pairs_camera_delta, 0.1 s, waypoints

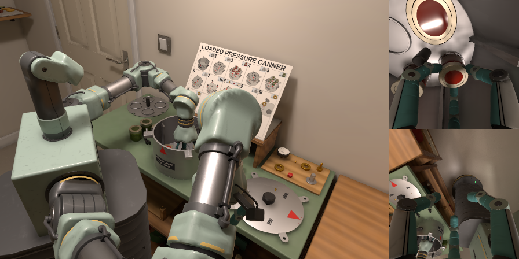R 39 176 526, -4 82 57, -100 -2 -5, 59, tips 0 -38 146, 32 19 146, -32 19 146. L -36 114 1067, -2 89 46, 93 19 -32, 50, tips 0 32 145, 30 -17 146, -29 -17 146. Base. Camera 771, 4 -82 -57

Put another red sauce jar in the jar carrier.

R: position x=+0 y=+0 z=+0 rotation rx=-0.2 ry=+0.2 rz=-0.1 grip=+1 thumb thumb_x=+0 thumb_y=+0 thumb_z=+0 index index_x=+0 index_y=+0 index_z=+0 middle middle_x=+0 middle_y=+0 middle_z=+0 | L: rotation rx=-0.2 ry=-0.7 rz=-0.6 grip=-14 thumb thumb_x=+0 thumb_y=-15 thumb_z=-5 index index_x=-21 index_y=+11 index_z=-8 middle middle_x=+21 middle_y=+12 middle_z=-8 | base forward=+0 left=+0 turn_left=+0.0
